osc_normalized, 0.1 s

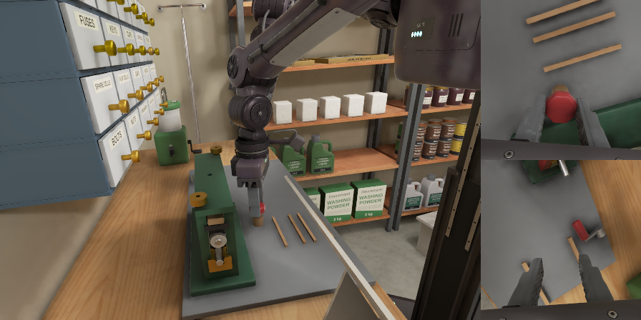R 492 -193 195, 34 3 -94, 89 -34 31, 39. L 502 8 59, -2 2 -100, 38 92 1, 32. Base. Camera 596 495 371, -12 -92 -38, -99 16 -7

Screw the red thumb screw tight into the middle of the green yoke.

[0.000, 0.000, 0.000, 0.000, 0.000, 0.000, 0.29, 0.005, 0.004, 0.086, 0.002, 0.007, 0.014, 0.99, 0.000, 0.000, 0.000]
